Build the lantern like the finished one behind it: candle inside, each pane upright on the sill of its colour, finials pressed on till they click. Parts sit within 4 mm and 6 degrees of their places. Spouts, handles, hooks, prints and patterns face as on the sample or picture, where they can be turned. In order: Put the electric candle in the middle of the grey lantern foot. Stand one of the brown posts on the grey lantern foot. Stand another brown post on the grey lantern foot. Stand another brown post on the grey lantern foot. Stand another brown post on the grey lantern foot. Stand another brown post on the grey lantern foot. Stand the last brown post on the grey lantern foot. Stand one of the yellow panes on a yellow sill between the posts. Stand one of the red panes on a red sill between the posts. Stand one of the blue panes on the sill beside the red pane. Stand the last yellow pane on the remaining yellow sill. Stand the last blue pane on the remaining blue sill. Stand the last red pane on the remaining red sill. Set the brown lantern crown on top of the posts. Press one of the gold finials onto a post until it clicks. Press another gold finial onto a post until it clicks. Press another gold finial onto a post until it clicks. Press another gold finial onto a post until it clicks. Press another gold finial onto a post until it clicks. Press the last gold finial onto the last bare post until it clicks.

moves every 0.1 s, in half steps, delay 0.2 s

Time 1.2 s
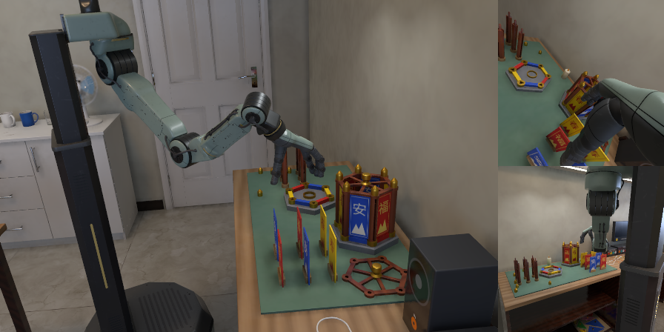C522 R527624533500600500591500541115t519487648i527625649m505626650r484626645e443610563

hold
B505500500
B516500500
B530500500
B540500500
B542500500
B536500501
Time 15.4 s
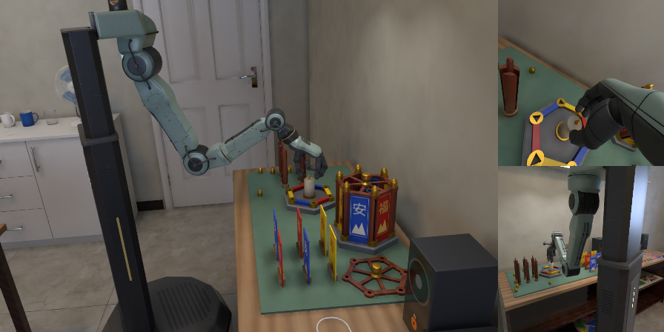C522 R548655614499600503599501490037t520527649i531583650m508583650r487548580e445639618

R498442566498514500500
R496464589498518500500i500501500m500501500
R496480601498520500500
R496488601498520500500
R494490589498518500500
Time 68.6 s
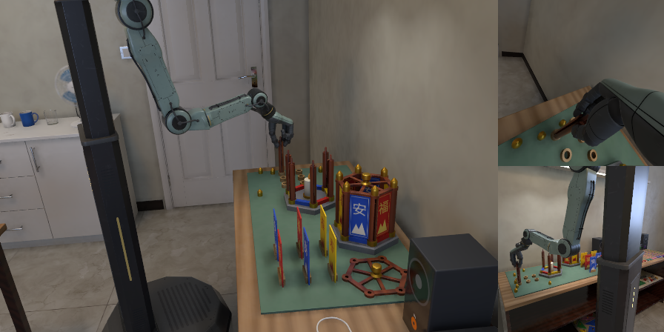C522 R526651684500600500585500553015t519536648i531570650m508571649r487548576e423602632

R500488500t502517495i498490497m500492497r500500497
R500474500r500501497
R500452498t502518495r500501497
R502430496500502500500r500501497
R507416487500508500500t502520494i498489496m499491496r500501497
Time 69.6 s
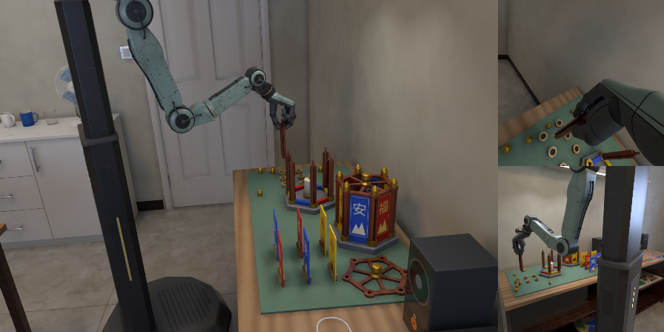C522 R529628675501600501593499537014t519537648i531569650m508570649r487552568e427601632

R526516439498538500500
R526518439498536498500
R526516439500536498500
R526518439500538498500
R528516439498538498500
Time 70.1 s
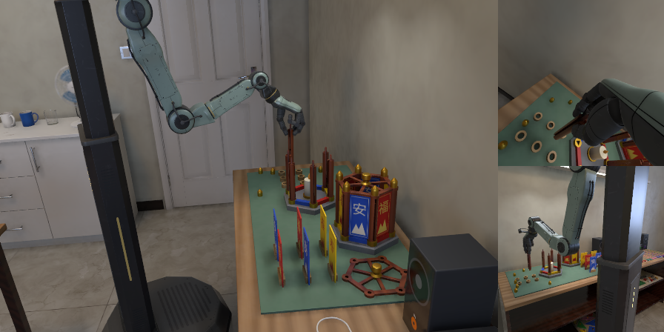C522 R537632659501600501600499502014t519537648i532569650m508571650r487552568e427601630

R526516441498536498500
R526516441498536498500
R525516443500536500500
R521512452500530500500
R516510460498524498500
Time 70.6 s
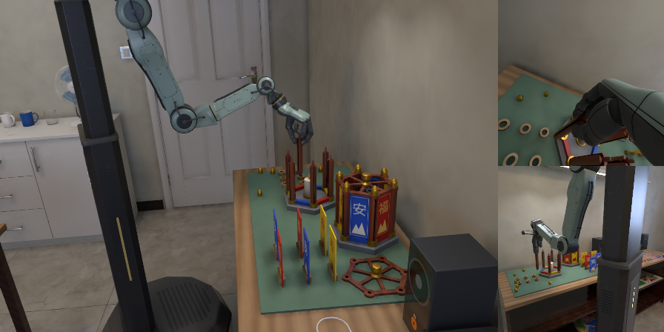C522 R544637642502600500595498467014t519537648i532569650m508571650r487552568e432600630

R511508473498516498500
R507504485500510500500
R503500494
hold
R500500500498500498500
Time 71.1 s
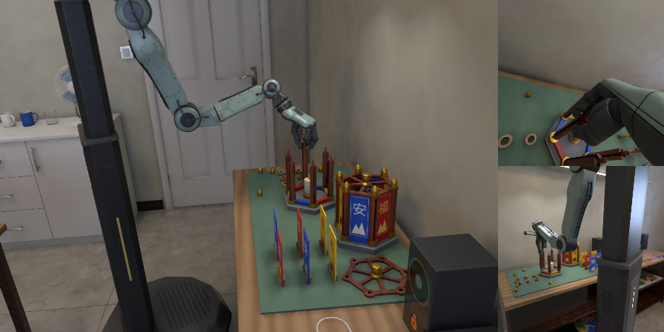C522 R547638635502600500589498454014t519537648i532569650m508571650r487552568e434599629

hold
R498500500500500500500
hold
hold
hold
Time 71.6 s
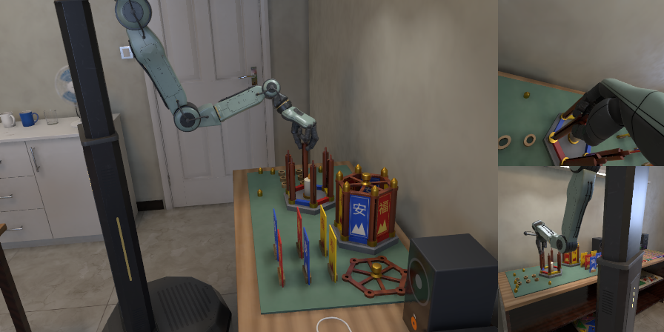C522 R547638635503600499589497454014t519537648i532569650m508571650r487552568e434599629

R500502500500504500500
R500506500502508500500
R502512500502510500500
R502518498502512500500
R500524498502508500500
R500528500t504522493i496488495
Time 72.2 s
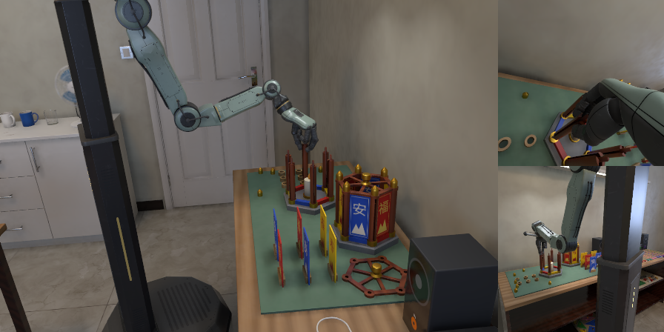C522 R547640635503600500586498449014t519537648i532569650m508571650r487552568e435599630

R498522500
R498512500
R500504500
hold
hold
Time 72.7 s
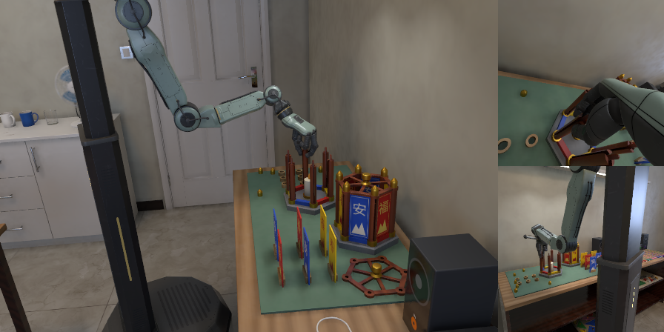C522 R547645635503600501585498447014t519536648i530569650m508570649r487552568e434599630

Rt502511497i499493498m500495498
R500500500t500501500i500499500m500499500
Rt500499500i500501500m500501500
hold
Rt500500499i499501500m500501500
Rt500499500i500501500m500501500
Rt500496500i500505500m500506500r500500501
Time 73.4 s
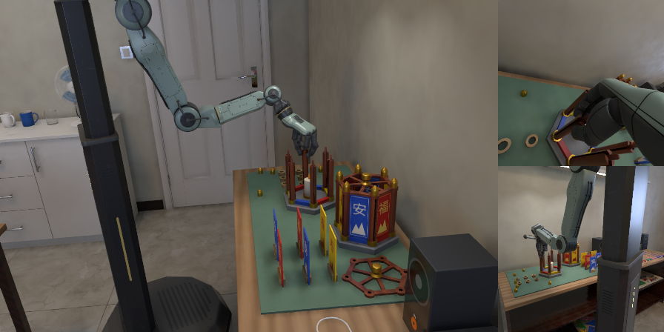C522 R547645635503600501585498447019t519534648i530571651m508572650r487552568e434599630

Rt500492500i500513499m500512500r500498505
Ri500511499r500497508
Rt501497500i500507500m500505500r500497508
Rt501504500i500498500m500498500r500499507
R500490500t500507500i500496500m500495500
R500478500i500495500m500495500
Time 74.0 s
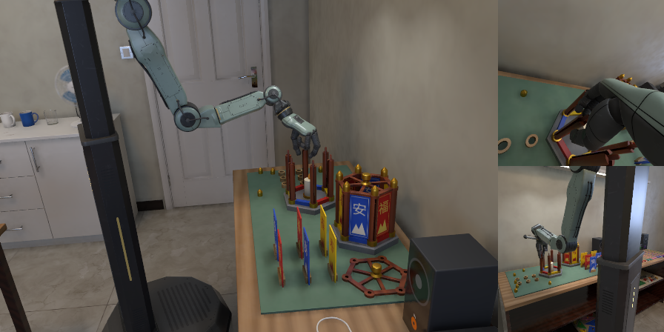C522 R547646635503600501585498447037t519527648i530583650m508583650r487549576e434599630

R500458500t500504500i500496500m500495500r500500501
R500438500t500503500i500496500
R497420494t500503500
R495412486500498502500t500501500i500499500
R487430467500494502500t501508498i500496499m500495498r500500498
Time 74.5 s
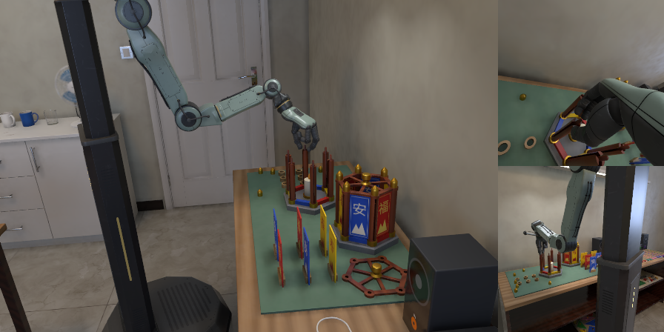C522 R547634635503600501585498447023t519534648i530576650m508576650r487549580e436599630

R481456444500492500500t500501500i501500500m501500500r500499500
R472488422498488500500t500505499i500497499m500498499r500500499
R469512409498486500500t499497501i500502500m500503501r500500501
R473524402500486498500i500502501
R480526401500486498500
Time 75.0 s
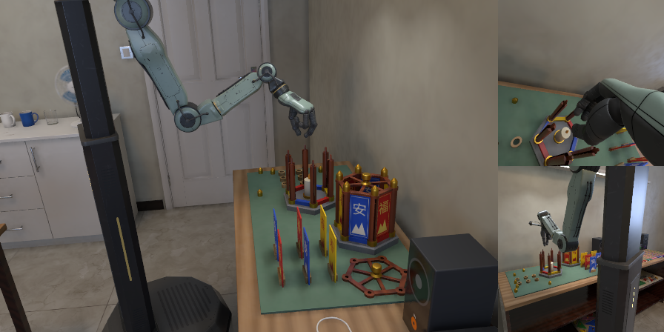C522 R542622621503600500589498454015t520539648i531573649m508574649r487548579e432600624

R492528400498484498500
R502528399498484498500
R506528399498486498500
R510526399498486498500
R513524400498486498500
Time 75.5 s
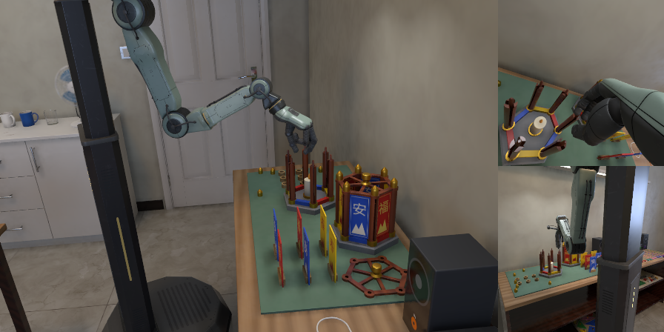C522 R539629593504600501595496468020t519536648i531576650m508576650r487548579e428601616

R513524402498486498500
R513526400498484498500
R513526400498484498500
R513524400498486498500
R513524400498486498500
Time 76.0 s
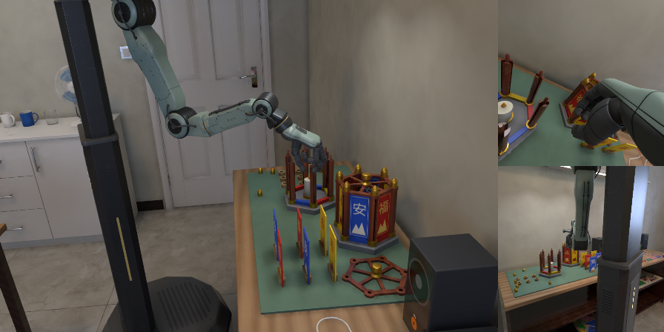C522 R543637565505600500598495482020t519536648i531576650m508576650r487548580e436597604

R513526402498486498500
R511524407498486498500
R510520417498488498500
R508516433498490498500
R506512455500492498500
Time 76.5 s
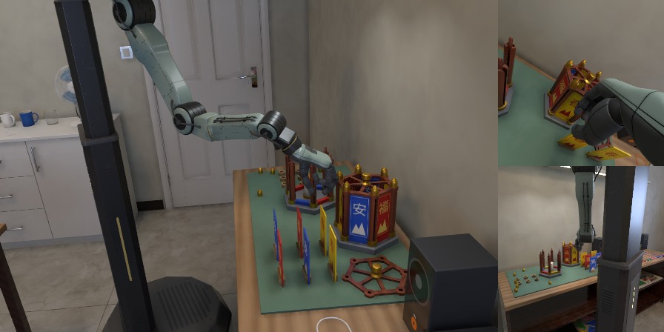C522 R546643539506600500600494496020t519536648i531576650m508576650r487548580e446587587

R503506472
R501502488498498498500
hold
hold
hold
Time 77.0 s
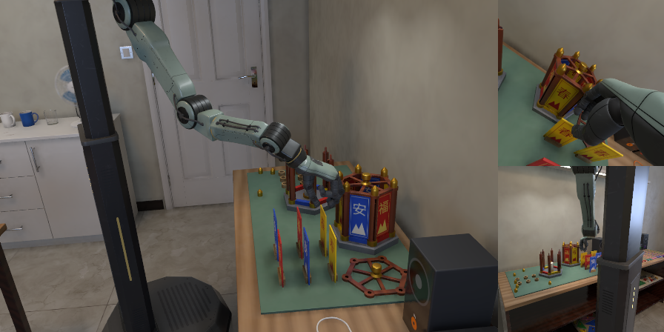C522 R548646529508600500600492501020t519536648i531576650m508576650r487548580e449583581

hold
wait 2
R500506500
R500514500
R502526500
R502534500t500501500i500497499m500499500
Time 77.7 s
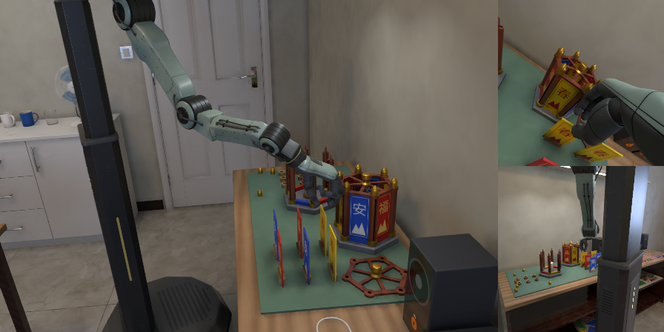C522 R548647529508600500600492501020t519536648i531576650m508576650r487548580e449583581

R500530500500498500500t500504500i500493499m500495500
R500520500i500494500
R500512500t500504500i500496500m500495500
R500506500t500503500i500496500m500495500
R500502500t500503500i500495500m500495500
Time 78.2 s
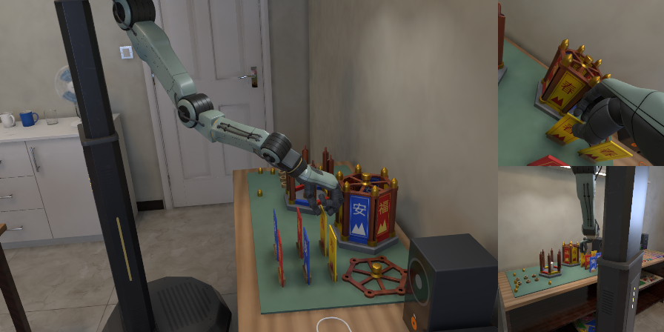C522 R548654529507600500600493502012t519540648i531570650m508571650r487548580e451581579

Rt500503500i500495500m500495500
Rt500504500i500495500m500495500
Rt500504500i500496500m500495500
Rt500501500i499499500m500499500
Rt501509497i498496498m499496498r500500498
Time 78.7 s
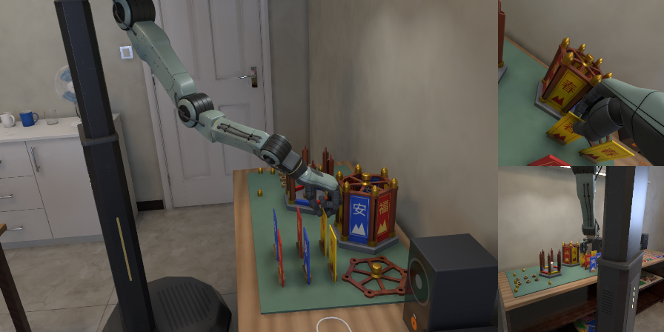C522 R548655529508600500600492502002t519544649i531564650m508565650r487548580e451581579

Rt502519493i497492496m499492495r500500496
Rt503524490i497489495m499489494
R500498500i498489495r500500496
R498488500t503523491i498488495m499488494r500500497
R498476500r500500497
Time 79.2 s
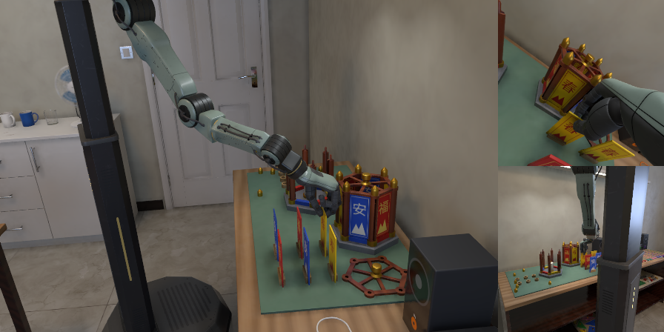C522 R548655529508600500600492502000t519546648i530563650m508563650r487549575e451581579

R500454502r500501497
R500430504
R503412514r500501497
R507404527
R511408547r500501497
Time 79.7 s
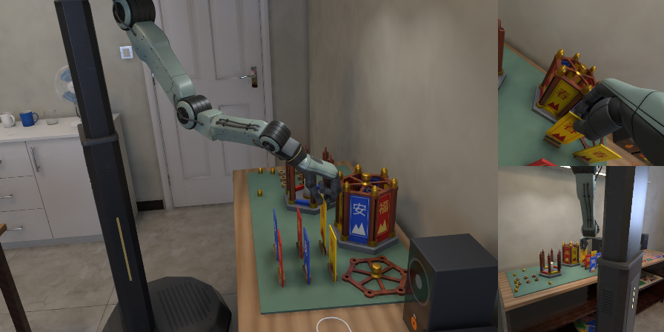C522 R548640530508600500600492502000t520546648i530563650m509563650r487550571e449583582

R514416563
R518430579
R521444590r499501499
R523454596
R521458596
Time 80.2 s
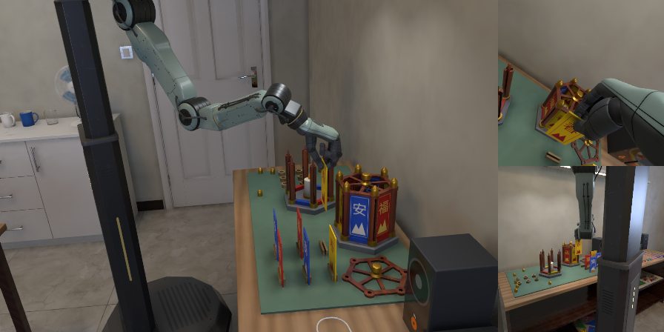C522 R552619548508600499600492502000t520546648i530563650m509563650r487551568e449587590

R522458598
R521458596
R521458596
R521460596
R524466598
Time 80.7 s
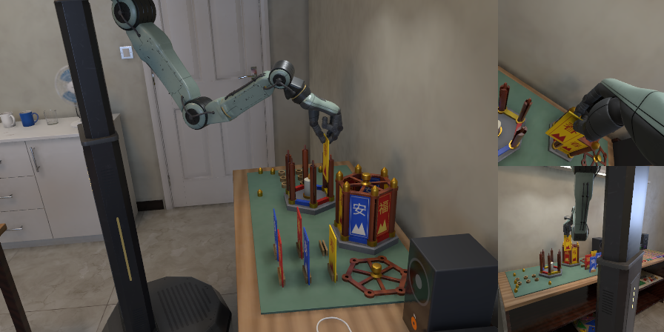C522 R558607575508600500600492502000t520546648i530563650m509563650r486551567e452589601

R522472600
R522476602
R522480600
R521488590
R517492575502500500500
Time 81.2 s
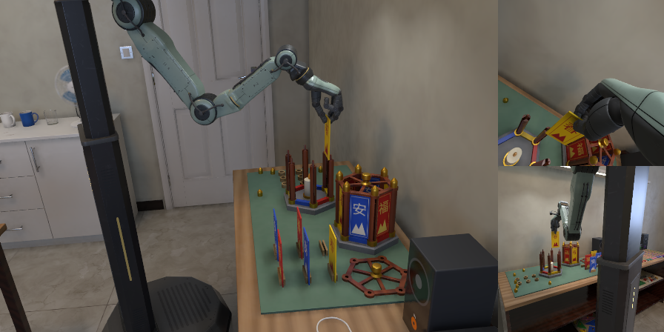C522 R564600603507600500600493502000t520546648i530563650m509563650r486551567e457588612

R511496551
R507500531
R503500514
hold
hold
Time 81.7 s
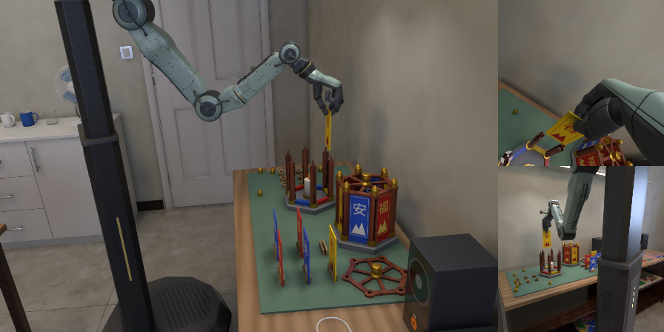C522 R567599616507600500600493502000t520546648i530563650m509563650r486551567e459587617

hold
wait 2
Rt502523491i498489496m498488493
hold
hold
R500508500498498500500
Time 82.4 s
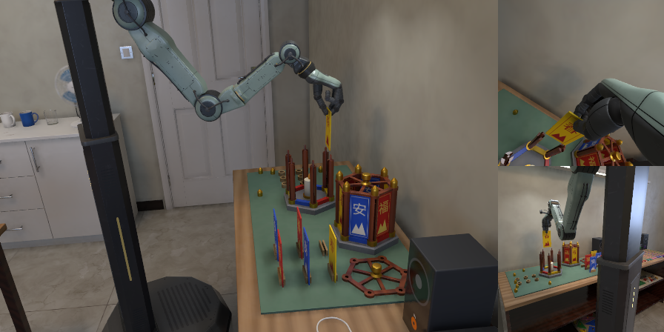C522 R567599615508600501600492502000t520546648i531563650m508563649r486551567e459587617

R500516498
R500528498500498500500
R502536498
R500538500
R500534500
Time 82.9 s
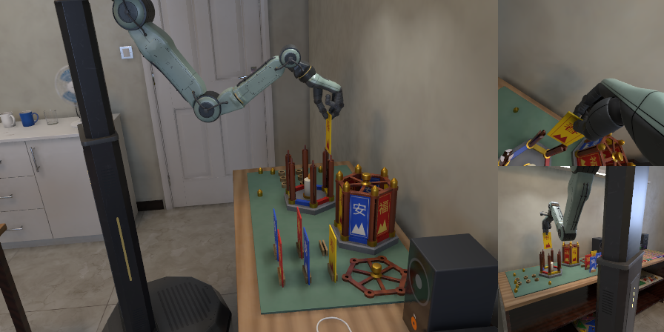C522 R567604615507600500600493503000t519546648i532563650m508563649r486551567e457588617

R500520500
R500510500
hold
hold
hold
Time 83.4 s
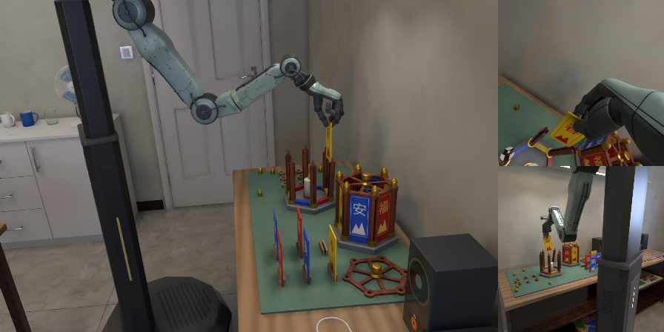C522 R567610615507600500600493503000t519546648i532563650m508563649r486551567e455590617

R500490500
R500480500
R500468500
R500462500
R500462500
R500470500
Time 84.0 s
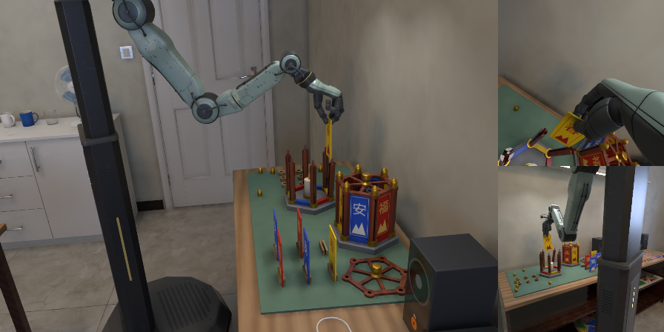C522 R567604615508600500600492503000t519546648i532563650m508563649r486551567e457588617

R500480502
R500490502t503523491m499489495
R498496500
hold
hold
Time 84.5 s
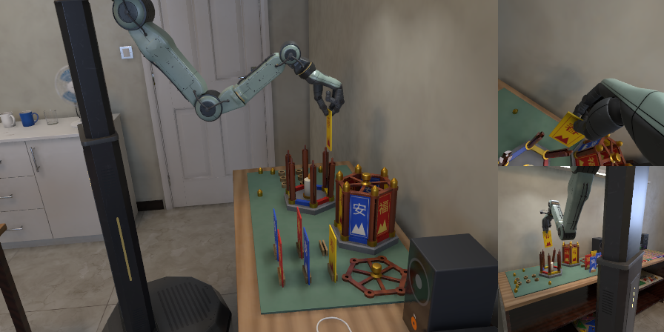C522 R567599615508600500600492503000t519546648i532563650m509563649r486551567e459587617

hold
R492500501
R482500500502500500500
R464500497
R445498497504500500500
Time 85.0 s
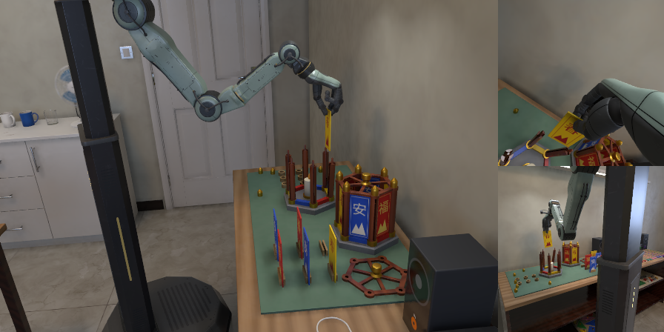C522 R565599615507600501600493503000t520546648i532563650m509563650r486551567e458588617

R427500497506498501500
R415500494506498501500
R409500495506500501500
R411500494506500501500
R423500495506500501500
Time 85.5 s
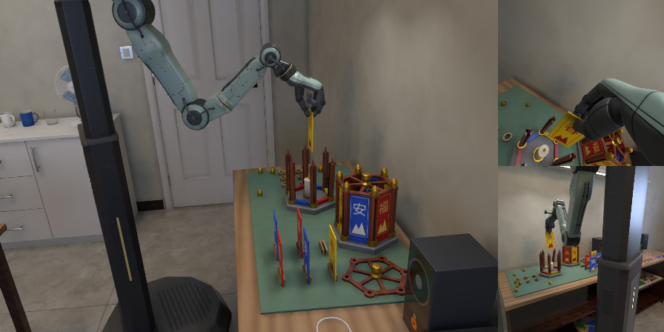C522 R545599614508600505600492504000t520546648i532563650m509563650r486551567e443596616

R438502498506498501500
R458502498
R476500498502500502500
hold
R498500498
